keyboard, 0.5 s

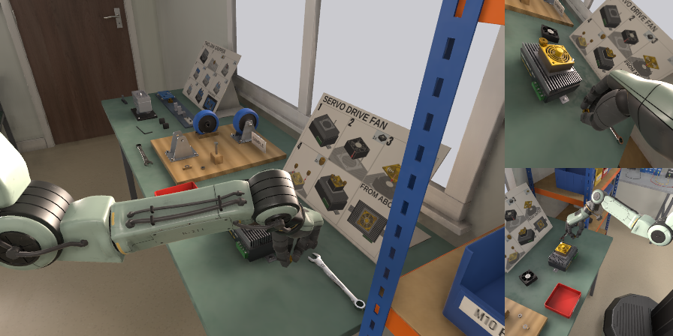R 79 531 543, -1 100 0, 55 0 84, 5, tips 20 42 148, 31 66 150, 8 66 149, -13 52 67. Camera 592, 0 50 86, 100 0 0

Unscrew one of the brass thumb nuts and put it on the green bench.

> f35 x5 thumb -1 -3 1 index 1 1 0 middle 0 2 1
